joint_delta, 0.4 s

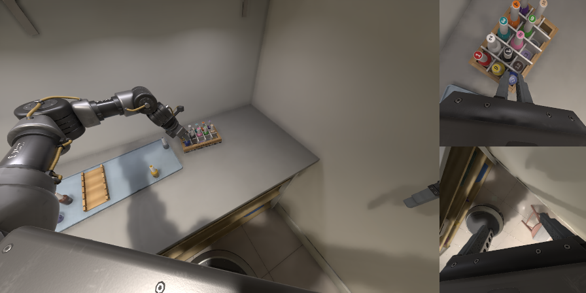R joints -15 116 12 120 -73 19 129, 364 -518 229, 0 0 -100, 0 -100 0, 110. L joints 83 45 -91 90 -58 -9 -82, 636 281 86, 36 -24 -90, -56 -83 0, 16. Torso joints 720. Base. Head 10 48. Camera 128 14 615, 66 12 -74, 17 -98 0

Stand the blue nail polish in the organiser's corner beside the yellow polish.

R498501501500501500501500 L491499499496508497494485 B500500500 E500500
